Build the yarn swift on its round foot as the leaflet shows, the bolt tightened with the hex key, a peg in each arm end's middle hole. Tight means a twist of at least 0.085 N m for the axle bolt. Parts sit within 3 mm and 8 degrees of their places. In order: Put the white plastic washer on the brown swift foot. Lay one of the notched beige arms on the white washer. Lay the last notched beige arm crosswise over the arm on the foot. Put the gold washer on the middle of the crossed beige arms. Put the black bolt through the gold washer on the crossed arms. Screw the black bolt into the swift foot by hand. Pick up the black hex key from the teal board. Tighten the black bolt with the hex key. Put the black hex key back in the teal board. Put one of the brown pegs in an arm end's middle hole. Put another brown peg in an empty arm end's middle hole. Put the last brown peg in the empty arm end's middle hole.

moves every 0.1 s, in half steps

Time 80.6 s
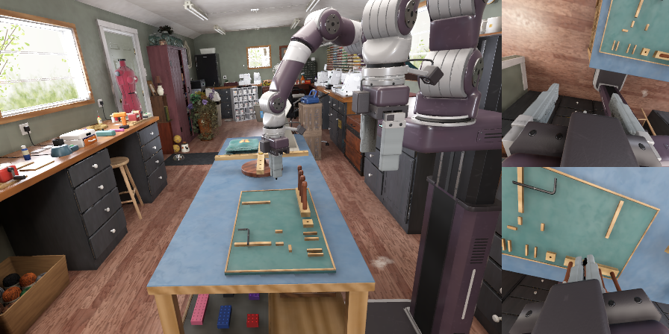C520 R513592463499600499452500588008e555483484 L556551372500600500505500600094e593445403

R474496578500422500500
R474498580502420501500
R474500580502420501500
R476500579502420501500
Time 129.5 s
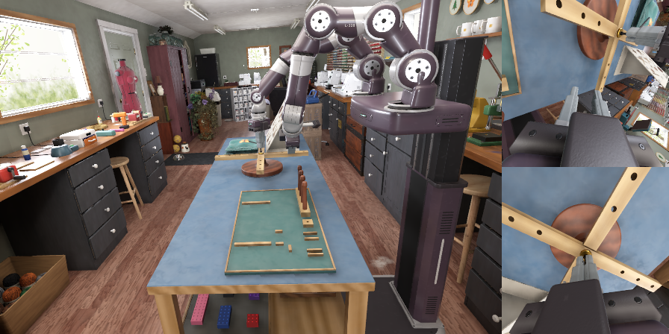C520 R503598568499600499420499440004e557497562 L533588522503571570503430571027e552481476

R501506498
hold
hold
hold
R502500501500544500500
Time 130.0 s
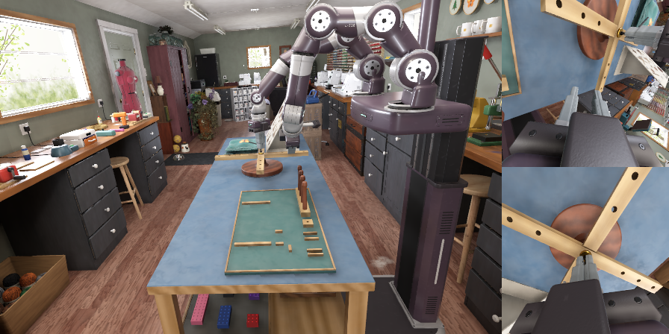C520 R503598568499600499420499440004e557497562 L533588522503571570503430571027e552481476

R500500500501588498500
R500500500501608498500
R502500501500608500500
R502498501500610500500
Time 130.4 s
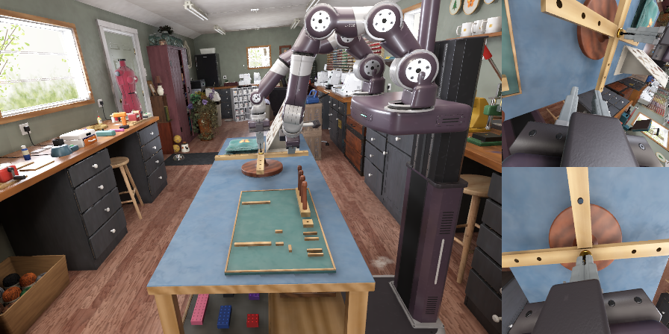C520 R503598568499600499400500505004e557497562 L533588521503571570503430571027e552481476

R503498500500610500500
R503498500501610498500
R503498500501608498500
R503498500501608498500
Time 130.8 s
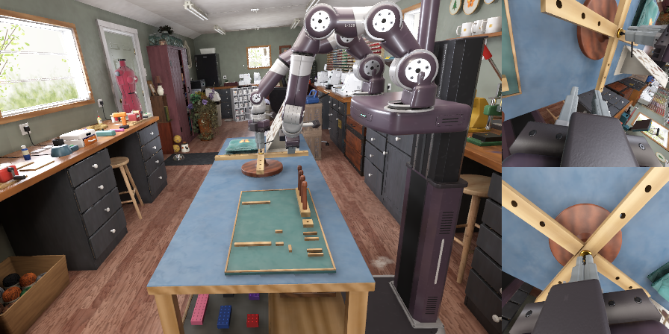C520 R502598568500600499433500575004e556497562 L533588522503571570503430571027e552481476

R503498500500610500500
R503498500500608500500
R503498500500610500500
R503498500500608500500
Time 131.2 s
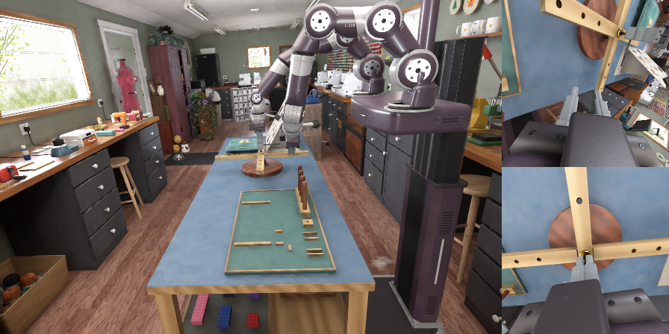C520 R502598568499600500506500600004e556496562 L533588522503571570503430571027e552481476

R504498498500608500500
R504498498498610499500
R504498498498610499500
R504498498500608500500
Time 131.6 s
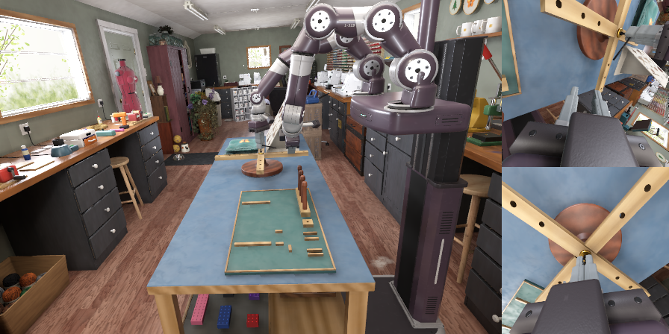C520 R503598568499600499575501566004e556496562 L533588522503571570503430571027e552481476

R503498497500602500500
R503498497500566500500
hold
R501498498501506498500
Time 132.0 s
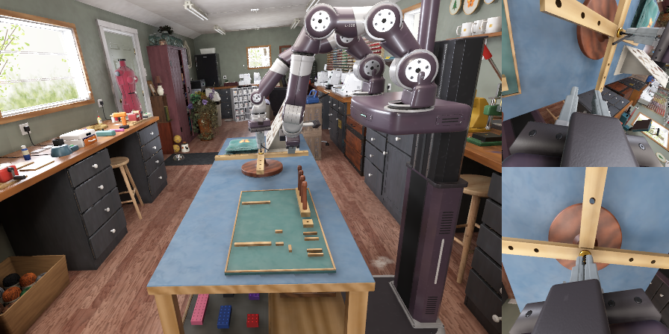C520 R503598568499600499597501525005e556496562 L533588522503571570503430571027e552481476

hold
hold
R501498498500492500500
R501498498500482500500
